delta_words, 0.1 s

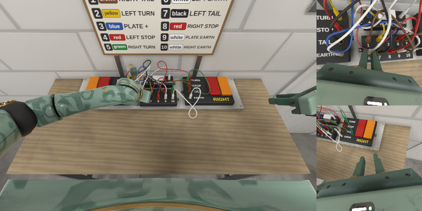R 402 395 278, -24 79 56, 91 -1 41, 26. L -73 536 398, 14 83 54, 96 1 -26, 11. Base. Head 0 57. Camera 605, 0 84 54, 100 0 0

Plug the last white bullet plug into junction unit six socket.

R right 0 L down 12 near 1 close 11 B500500500
